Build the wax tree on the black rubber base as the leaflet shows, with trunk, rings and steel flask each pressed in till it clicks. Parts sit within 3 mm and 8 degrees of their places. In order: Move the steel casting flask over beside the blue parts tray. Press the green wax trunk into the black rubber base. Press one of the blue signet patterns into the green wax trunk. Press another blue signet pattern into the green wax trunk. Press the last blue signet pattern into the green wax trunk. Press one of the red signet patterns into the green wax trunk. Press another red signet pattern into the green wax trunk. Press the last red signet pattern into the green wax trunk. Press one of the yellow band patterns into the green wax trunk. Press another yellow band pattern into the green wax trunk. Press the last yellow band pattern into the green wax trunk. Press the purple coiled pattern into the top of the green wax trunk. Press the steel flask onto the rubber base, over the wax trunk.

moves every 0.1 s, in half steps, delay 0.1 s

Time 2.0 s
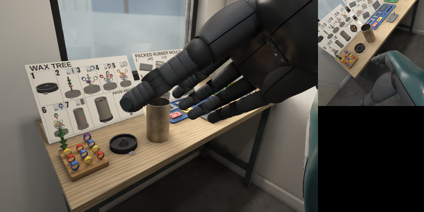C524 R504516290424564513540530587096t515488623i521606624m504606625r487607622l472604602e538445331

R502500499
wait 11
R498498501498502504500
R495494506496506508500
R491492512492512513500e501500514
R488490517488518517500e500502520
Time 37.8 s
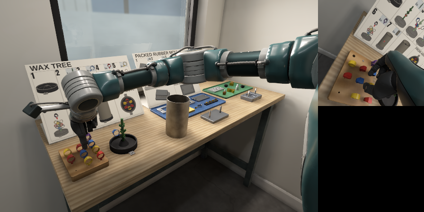C524 R445584364500600502449498586009t515530624i515563625m507543574r490541566l479539559e529529386

hold
hold
hold
R502510499
R502522499500502500500
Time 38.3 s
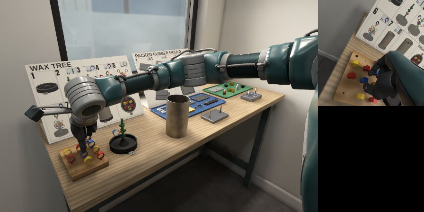C524 R445585364498600502450498586009t515530624i515563625m507543574r490541566l479539559e529530386

R502528499
R500524497
R500514497
hold
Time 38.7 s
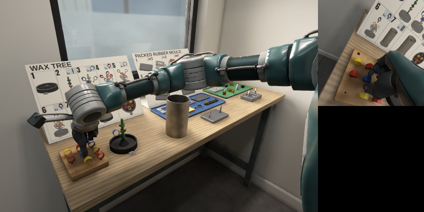C524 R445590364498600501450498587009t515530624i515563625m507543574r490541566l479539559e529533385

hold
hold
Rt499504500i500497500
hold
Rt500504500i501497500
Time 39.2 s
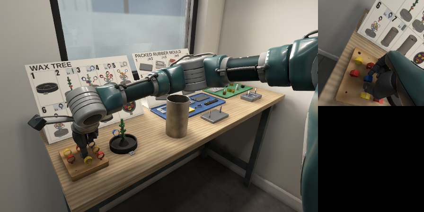C524 R445591364498600501450498587005t515532624i515561625m507543574r490541566l479539559e529533385

Rt500504500i500497500
Rt500504500i500497500
Ri500497500
Rt500504500i500496500
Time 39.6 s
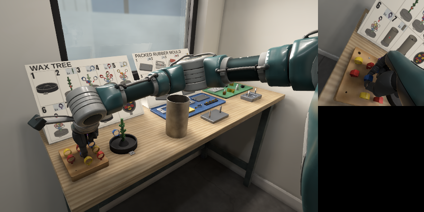C524 R445591364498600501450498587000t515537624i516558625m507543574r490541566l479539559e529533385

Rt500504500
Rt500504500i500496500
Rt500504500i500496500
Rt500501500i500497500
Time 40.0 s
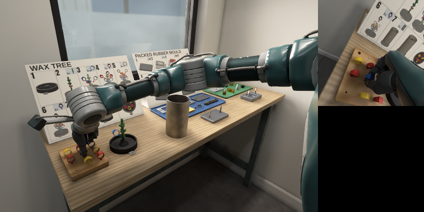C524 R445591364498600501450498587000t515540625i516555626m507543574r490541566l479539559e529533385

Rt501505498i501495498m500500499
Rt502510496i502490496m500500497r500500497l501501498
R502484499501500502500t502515494i503488494
R504458499502500503500t501513495i502488495m500500497r500500497l501501497
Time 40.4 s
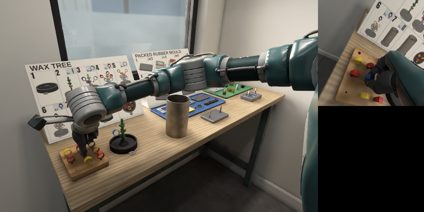C524 R445590364498600502450498587000t515541624i517553625m507544572r490541564l479539557e529533385

R521448504510500507500t501513495m500500497r500500497
R543458511521500514500m500500497l500500498
R559476516528500521500m500500497r500500497l500500498
R563482518532500523500
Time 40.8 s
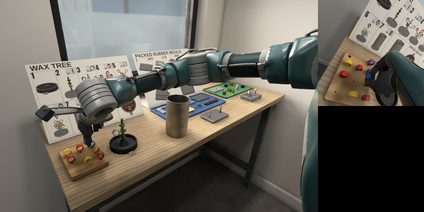C524 R452581367488598514452482586000t515542624i516553625m507544568r490541561l479540555e534530391

R563488518532500523500m500500497r500500497l500501498e534498529
R562494519532502523500e531500524
R562500519531502522500m500500497r500501497l500501498e528502521
R562504519531500522500e529508518
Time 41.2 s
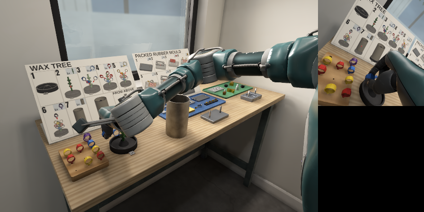C524 R465579372472589536457455578000t515542624i516553625m507544565r490541558l479541553e541530396

R562506519532500523500e526512515
R562512519532502523500m500501498r499501499l500501499e523518510
R548520524527502520500e518516507
R523532528520500513500
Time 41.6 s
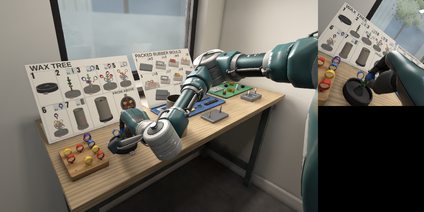C524 R476581378459573554467433566000t515542624i516553625m507545563r490542556l478542551e546533399

R506528525512500509500
R501516512
hold
hold
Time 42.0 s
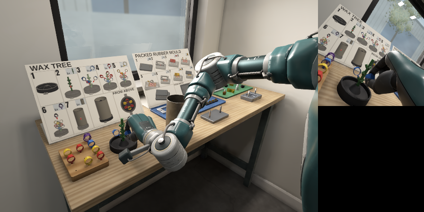C524 R477585381456569558469428563000t515542624i516553625m507545563r490542556l478542551e548535399

hold
R496504501506498495500
R492510503512494493500
R491514504512494493500
R492512506508496494500
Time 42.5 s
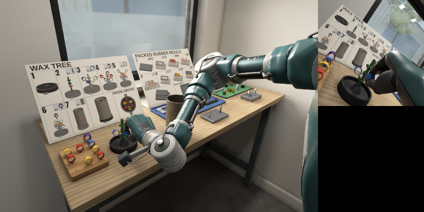C524 R476586382457567560466426558000t515542624i516553625m507545563r490542556l478542551e547535398

R495506504503498498500
hold
R500500497
hold
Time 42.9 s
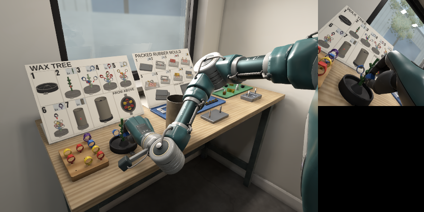C524 R475587383458567561464425556000t515542624i517553625m507545563r490542556l478542551e547535398

Rt503513495r500501500
R497502500
R497506502
R497506502
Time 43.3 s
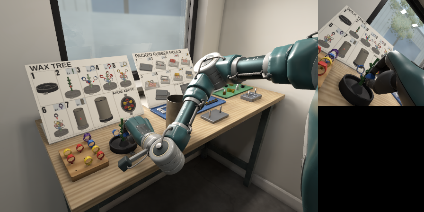C524 R475588383458567561464425556000t515542624i517553625m507545563r490543556l478542551e547535398

hold
hold
R499500498
R500498497
R500498497
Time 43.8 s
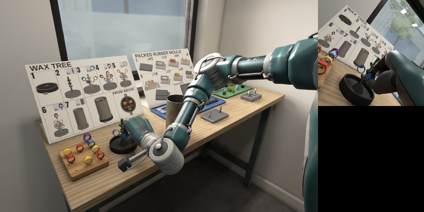C524 R475588383458567561464425556000t515542623i517553625m507545563r490543556l478542551e547535398

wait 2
Rt501506498i501494498
R499500498t500501500i500499500
Rt500499500i500501500
Rt500499500i500502500
Rt501498500i500502500
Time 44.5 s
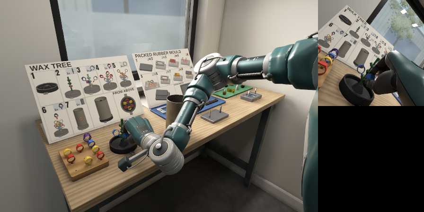C524 R475588383458567561464425556000t515540624i516554625m507545563r490543556l478542551e547535398

Rt500497500i499503500
R504500495t501491500i499509500m500499504r500499502l501498502
R507500492501500502500t501490500i499509500r500498506l501498503
R510496493508500507500t500493500i499506500m500499508r500499505l501498506e512522499
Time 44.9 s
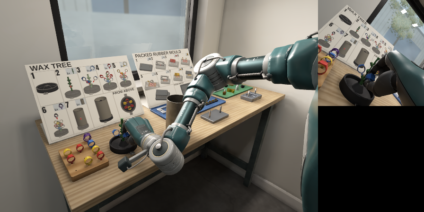C524 R475589383457566561464425556005t515533624i516561625m507544566r490541559l479540553e547536398

R512486496514500512500i499503501r500499503e519532498
R524476495512500509500i499503501r500500502l500499503e528524507
R530468487502502503500i500501501m499500502r500500502l500500502e531516512
R512474476490502493500m499500502r500500502l500500502e528520507
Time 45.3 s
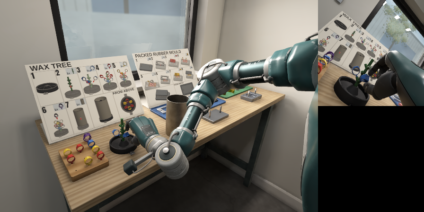C524 R479584382454560565468420551009t515530624i515565626m507543571r490541563l479539558e552541399

R484484472476502485500i500499500m500500502r500500502e512518499
R462492476470502480500m500500502r500500502l500500501
R452494483469502478500
R448494491469500478500r500499501
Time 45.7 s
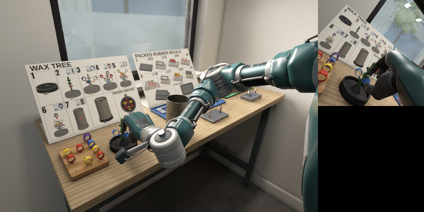C524 R474582377464577553460436566009t515529624i515564626m506543574r490541565l478539559e551542398

R448494497466500478500r500499501
R446494498467502480500e478482494
R442492499467502480500
R440494500469502478500
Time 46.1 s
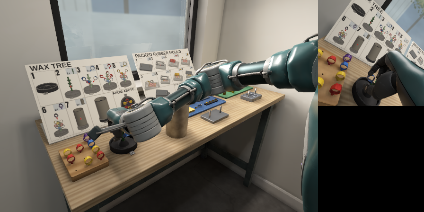C524 R462582377478592533453461579009t515529624i515564626m506543574r490540566l478539559e546539396

R441496501469502478500
R442496503467502480500
R442496503468502481500
R454508502476500485500
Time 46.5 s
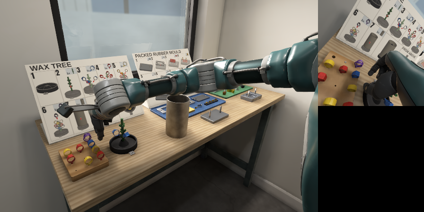C524 R451582377493599510450488586009t515529624i515564626m506543574r490540566l478539559e539537392

R467520500483500490500
R484518499491500494500
hold
hold
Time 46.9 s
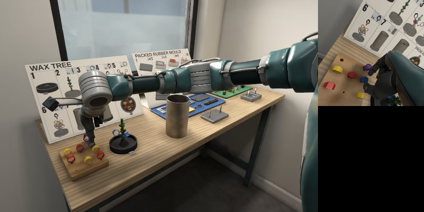C524 R446585377499600502450498586009t515529624i515564626m506543574r490540566l478539559e536538389

hold
R502510499e497498500
R500522500500502500500
R500526500
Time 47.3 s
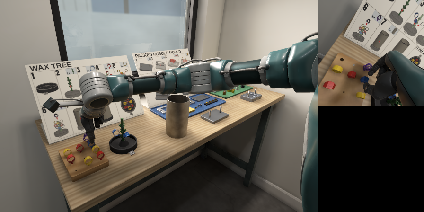C524 R446587377498600502450497587009t515529624i515564626m506543574r490540566l478539559e536538389

R500524497
R500514497
hold
hold
